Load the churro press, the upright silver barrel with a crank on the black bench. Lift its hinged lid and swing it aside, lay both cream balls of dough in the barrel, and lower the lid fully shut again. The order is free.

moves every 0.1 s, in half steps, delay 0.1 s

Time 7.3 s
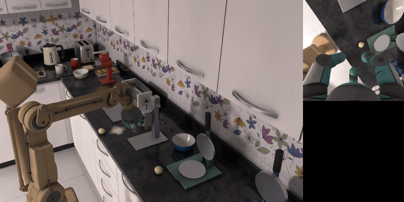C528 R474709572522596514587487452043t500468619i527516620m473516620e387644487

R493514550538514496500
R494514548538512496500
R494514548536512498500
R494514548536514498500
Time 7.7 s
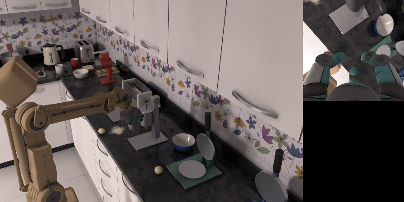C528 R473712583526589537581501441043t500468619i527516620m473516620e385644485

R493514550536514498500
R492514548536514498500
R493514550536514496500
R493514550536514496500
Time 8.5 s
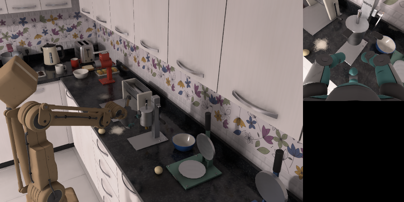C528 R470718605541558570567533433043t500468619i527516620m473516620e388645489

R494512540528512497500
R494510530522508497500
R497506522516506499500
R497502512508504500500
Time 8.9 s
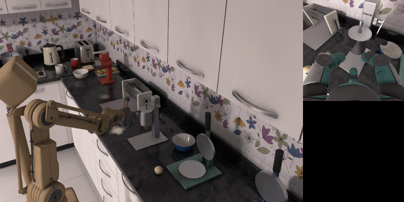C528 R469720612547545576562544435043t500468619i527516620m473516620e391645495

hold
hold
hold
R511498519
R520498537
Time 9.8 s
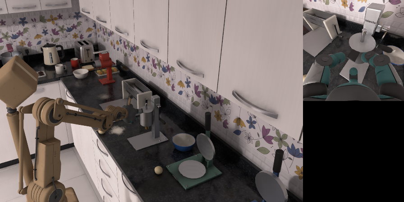C528 R474719622547544576562545435043t500468620i527516620m473516620e397648503

R507500512
hold
hold
hold
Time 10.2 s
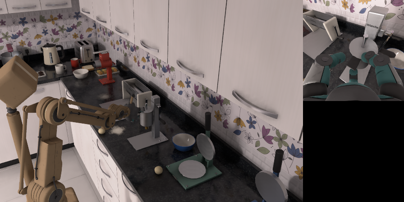C528 R475719625547544577562545436043t500468619i527516620m473516620e398648505

Rt500502500i498499500m502499500
Rt500505500i495497500m505497500
R500498500t500508500i492495500m508495500
Rt500510500i490494502m510494502
Rt500512500i488493501m512493501
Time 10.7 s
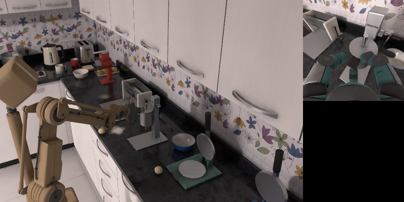C528 R475719625547544577562545436033t500473620i523513620m477513620e398648505

Rt500512500i492496501m508496501
Rt500506500i492495499m507496499
Rt500505499m505497498
Rt500501499m502499499
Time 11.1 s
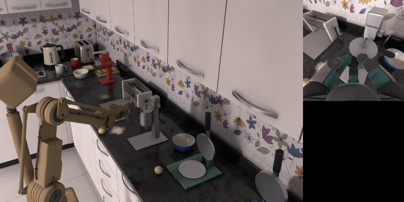C528 R475719625547544577562545436015t500484620i517510624m484509623e397648505

Rm501500500
hold
Ri495497498
hold
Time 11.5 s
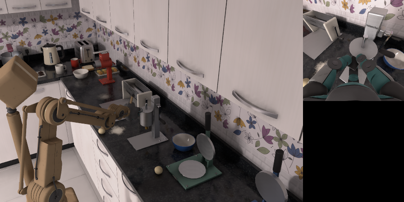C528 R475719625547544577562545436015t500484620i516509623m483510623e397648505

Rt500502499i498499499m503498499
Rt500504497i495497497m507496496
Rt500507496i492495495m511494494
R500502500498500500500t500507496i490494494m511493493
R498498500492500496500
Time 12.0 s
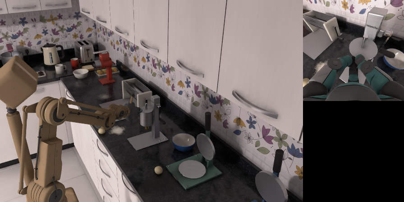C528 R475719625547544577562545436009t500487618i513507622m485509623e397648505

R498496502486500493500
R498492504480500491500
R498488504475500487500t500499500i498499499m508495496
R496484506471500484500t500500499i498499499m510494495
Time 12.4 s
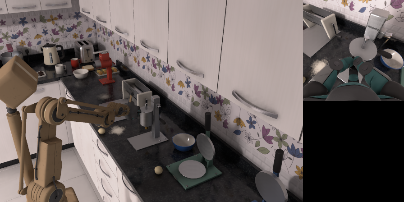C528 R475718625550549571565533432005t500490617i508505619m484509623e396648504

R496484506467500484500t500501499i497499498m511494494
R496486508467502484500t500501500i498499498m511494494
R496488508467502482500i496498497m512493493
R495488510467500482500t500502499m513492492
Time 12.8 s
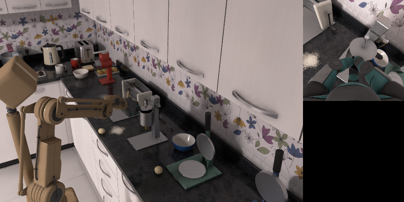C528 R474715627557557558567508426008t500489617i510506620m482510624e395648506

R495488512467500484500i494497496
R495490512467500484500
R495492512467500484500
R495492512469502484500
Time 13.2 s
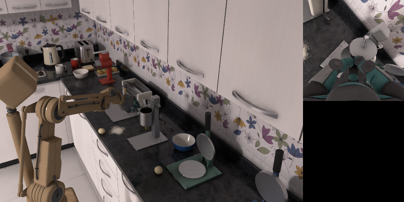C528 R473712629565562544567480428008t500490616i511506620m482510624e395650511

R495492512467502484500
R495494512467502484500
R495494514467502484500
R495494514467502484500
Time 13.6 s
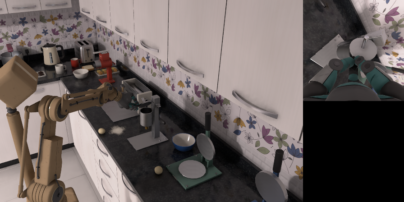C528 R472711631574561529562455436008t500490616i511506620m482510624e395652518

R495496514467502484500
R495498514467502484500
R495498512467502484500
R493500512467502484500
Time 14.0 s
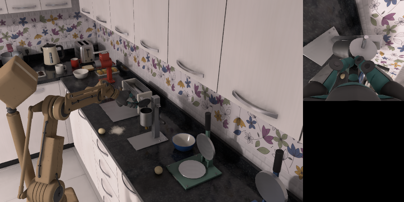C528 R470710634581556515555433450008t500490616i511506620m482510624e395656526

R493500514467504484500
R495502514469504484500
R495502514469502482500
R495504512469502482500
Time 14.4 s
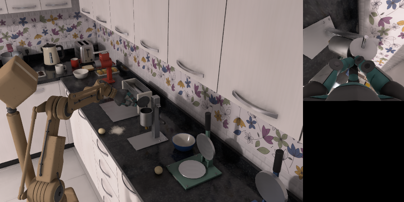C528 R468710637588547502545417467008t500490616i511506620m482510624e395662535

R495504512469504484500
R495504510473504487500
R498504508477502487500
R498504506481502489500
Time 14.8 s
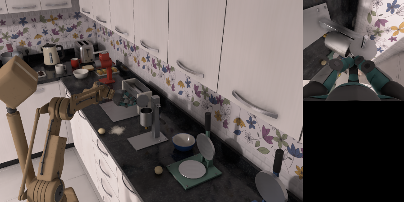C528 R467711640593536493535407487008t500490616i511506620m482510624e395667541

R498504506482504491500
R500502504486504493500
R500502504490502493500
hold
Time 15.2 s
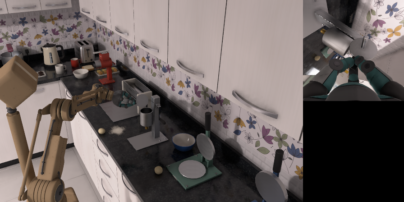C528 R467712641595529489529404498008t500490616i511506620m482510624e395670544

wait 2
R500498498i497498498m507496497
R498496498t500499500i501500500m499500500
R496494498i501501499
R490494495t500499500i504502499m498501499
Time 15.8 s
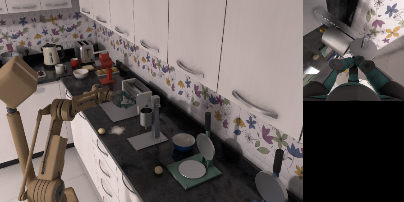C528 R466712641595528488528404499009t500490616i511506621m482510624e395670544

R474490491t500499500i502501497m496502499
R461486488500500500500t500499499i502501497m497502497
R452494490504494506500t500495500i505503499m494504497
R452510494509488514500t500488502i510506501m493504498
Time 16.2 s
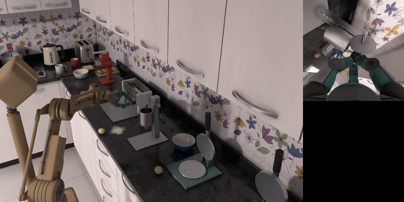C528 R460710639595529489529404499012t500488616i513507617m481511622e391666541

R456524498513482519500t500484503i513508502m491505499
R456536502515478521500t500483502i515508502m490506499
R456542504517476523500t500484501i514508501m490506499
R458544504517476523500t500486501i514508501m489506500
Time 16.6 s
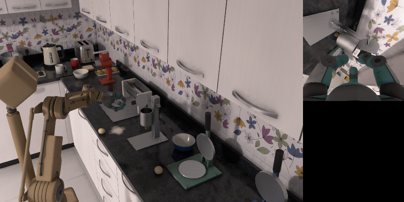C528 R450717639591542506542410495039t500471619i525515619m473516620e388660533

R458544504515476523500t500488501i512507501m490506500
R458544504515476523500i507504500m494504500
R458542504517476523500t500495500
R460542504515476523500
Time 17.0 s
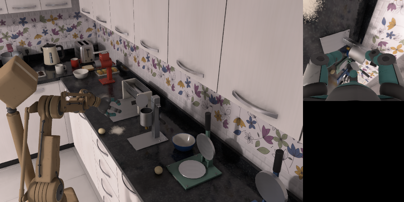C528 R440726640579554527558419493064t500458620i537521620m463521620e387656527

R460544504515476525500
R458546504515476525500
R458544504515476523500
R460544504517476523500
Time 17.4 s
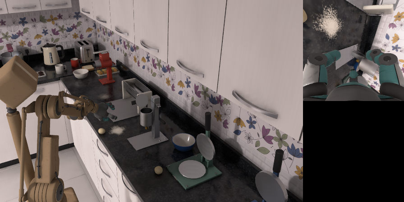C528 R431736642563562547572431496066t500457620i537522619m462522620e387654523

R460544504517476523500
R460544504515474523500
R460544504515476523500
R464542504513478521500
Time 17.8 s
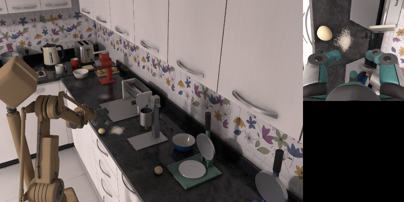C528 R422746643542564565583444502066t500457620i537522619m462522620e388654523

R468538504511480519500
R470534504511482517500
R476528505509484514500
R480522503507486512500
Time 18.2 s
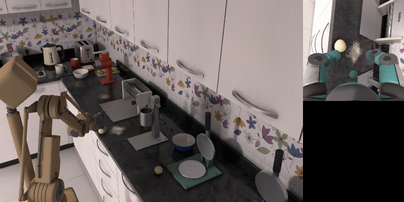C528 R414754644523562575588454510066t500457620i537522619m462522620e390656526

R484516501505490510500
R488512499504494506500
R494506500502496504500
R498502500
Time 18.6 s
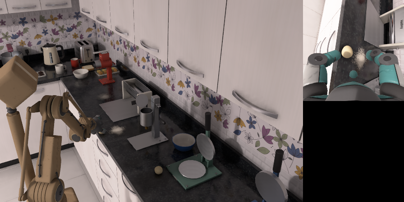C528 R411758644515560579590460514066t500457620i537522619m462522620e391657528

hold
hold
R503510512
R505522524
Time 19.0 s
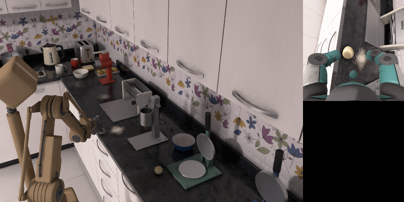C528 R411758644514560579591460514066t500457620i537522619m462522620e391658530

R506530534
R508530534
R508526532
R507524528
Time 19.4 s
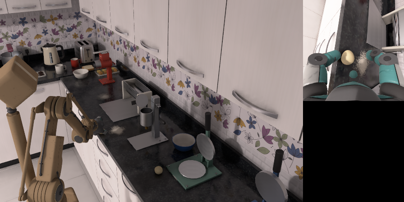C528 R413765652514560579591460514066t500457620i537522619m462522620e393664538

R505518522
R503512514
R502506506
R500502502
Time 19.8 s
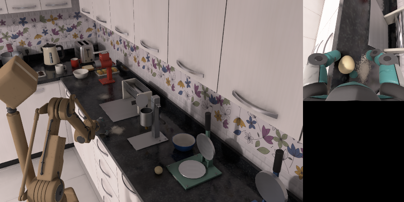C528 R414768656514560579591460514066t500457620i537522619m462522620e393667542

hold
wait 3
Rt500503500i497499500m503498500
Rt500507500i494497500m506496500
Rt500510500i492495500m509495500
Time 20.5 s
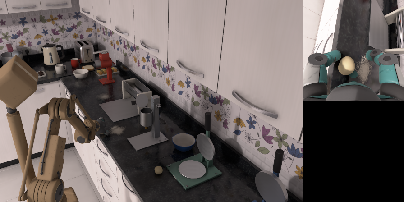C528 R414768656514560579591460514062t500459620i536521619m464521620e393667542

Rt500512500i490494500m510494500
Rt500512500i490494500m511494500
Rt500499499i490494500m500500499
Rt500497499i489494500
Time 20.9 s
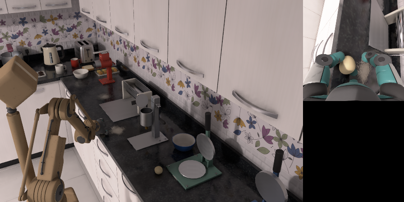C528 R414768656514560579591460514046t500466621i526515620m468518622e393667542

Ri489493503
Rt500503499i490494502m504498499
Rt500507498i497498496m507496498
R500488496i499500493m508496498
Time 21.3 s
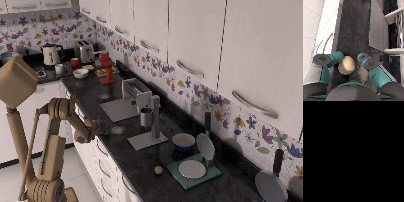C528 R414768656514560579591460514039t500465620i516509623m469518620e393667542

R503468488500502500500
R511448477500504500500t500505499
R528436467500506500500
R544430460502508500500
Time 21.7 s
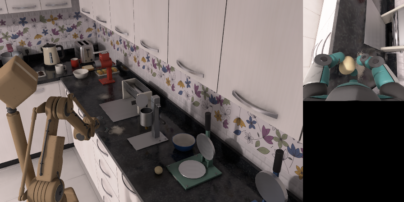C528 R417759652516560578591460512038t500467620i518510617m470517620e393660533

R558430455502508500500
R567432451500506498500
R569434449500506498500
R569434449502508500500
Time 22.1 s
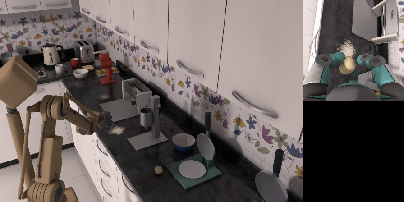C528 R431744641520560577591460507038t500467620i518511617m471517620e394652518

R569432451502506500500
R570432454500506498500
R572434456500506498500
R574436460502506500500
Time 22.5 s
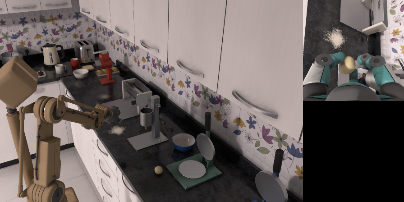C528 R446729631524560577591460503037t500468620i518511617m471517620e393648505

R578436464502508500500
R582438472502508500500
R585440482500510498500
R590448497500510498500
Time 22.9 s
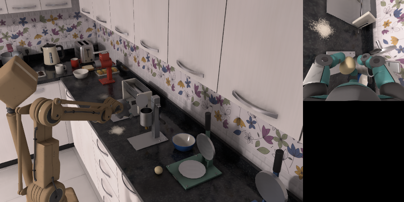C528 R464715625528560575592460498037t500468620i518511617m471516620e394646499

R589458515502510498500
R585470526502508500500
R575480530500506500500
R557498527500506498500
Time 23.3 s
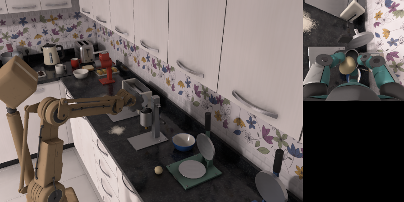C528 R482708629532559574591460492037t500468620i518511617m472516620e401649506

R539520524502504498500
R523532519
R511530513
R502520504
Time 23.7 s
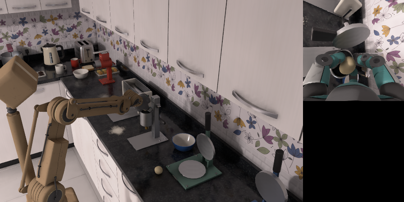C528 R489714634534559574591459491037t500468620i518511617m472516620e406652512

R498508500
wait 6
Rt500502499m503499499
Rt500499500m501500500
R500498500m499500500
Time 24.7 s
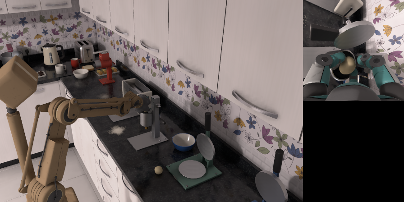C528 R489715634534559574591459491037t500468620i518511617m472516620e406653513

Rt500499500i501501500
Rt500499500i502501500m499501500
Rt500499500m499501500
Rt500495500i505503501m495503500
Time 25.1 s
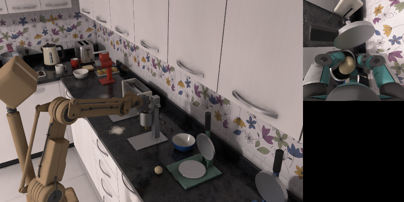C528 R489715634534559574591459491040t500466620i519511617m470517620e406653513

Rt500492500i513507502m492504500
Rt500491500i516509503m491505500
Ri514508502m494503500
Rt500493500m497502500
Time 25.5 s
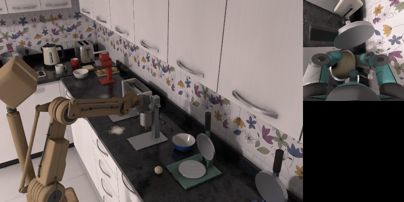C528 R489714634534558574591459490056t500461619i530517619m464521620e406653513

Rt500493500i505503500m498501500
Rt500493500i503502500
Rt500493501m498501500
R496494492t500492501
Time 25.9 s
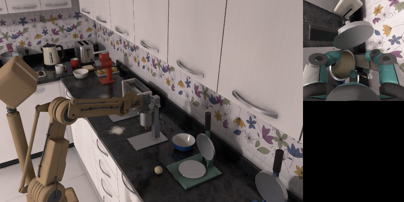C528 R489714634534558574591460490063t500458618i537521619m463521620e406653513

R491480480t500492502m497502500
R492482460498504500500m499501500
R497502438498510500500t500502500
R504526422500514500500t500505500m501499500
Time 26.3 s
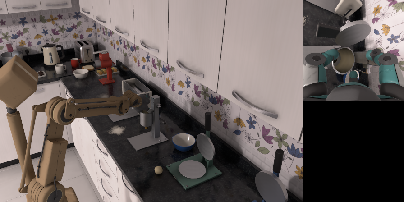C528 R487712627535559573591460489071t500451620i537522620m461522620e402650506

R508542414500518502500
R510552414498520502500
R510554414498520502500
R510554412498520502500
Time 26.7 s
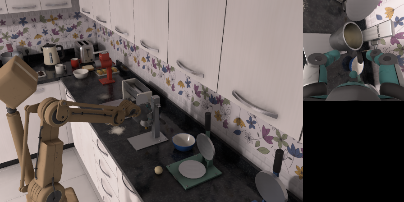C528 R489722609544559567589460477067t500456620i537522620m462522620e399647500

R511554410496520502500
R510554412496520502500
R512554415498520502500
R512554415498520502500
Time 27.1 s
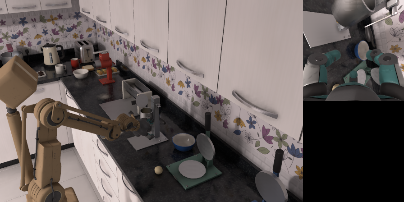C528 R492734590553561559585461464066t500456620i537522620m462522620e398647496

R510552412496520502500
R510552414496518502500
R510550418498518502500
R510546426498518502500
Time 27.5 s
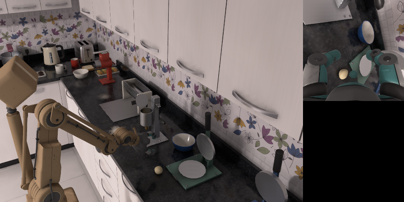C528 R494745571560562551580461453066t500456620i537522620m462522620e400647495

R509540434498516500500
R509534444498512500500
R506530454498510502500
R504524462498510502500
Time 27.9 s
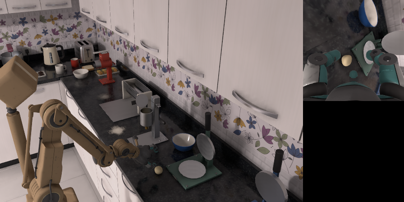C528 R496754557565562544574461446066t500456620i537522620m462522619e404648496

R504516470498508500500
R503510480
R500504492500502502500
hold
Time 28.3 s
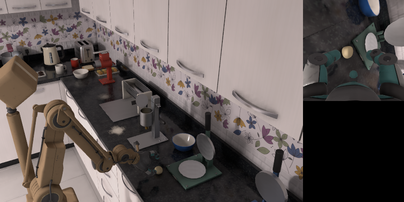C528 R496757551567563541572461443066t500456620i537522620m462522619e406648497

hold
hold
R510512507
R521524513
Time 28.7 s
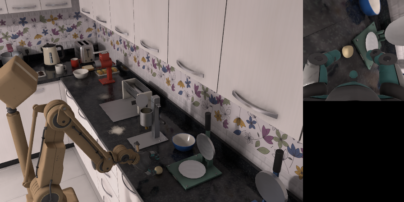C528 R496758552566563540572461442066t500456620i537522620m462522619e408649498

R529530520
R529530520
R525528517
R521526513
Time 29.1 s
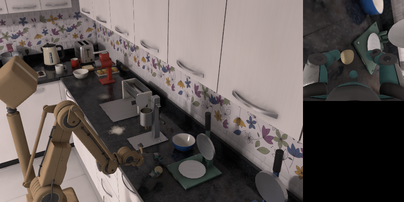C528 R503764556566563540572461442066t500456620i537522620m462522619e417654504

R517520511
R514514509
hold
hold
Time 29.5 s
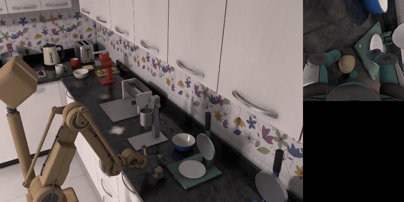C528 R506768558566563540572461442066t500456620i537522620m462522620e422656506

hold
R500500500t500504500i497498500m503498500
Rt500508500i494497500m506497500
Rt500511500i491495500m509495500
